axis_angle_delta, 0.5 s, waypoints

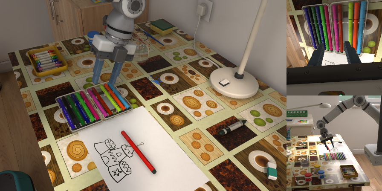R 100 538 844, 1 -37 -93, 0 93 -37, 45. Camera 636 333 1263, -65 41 -64, 51 86 3

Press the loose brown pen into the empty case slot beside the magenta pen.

done
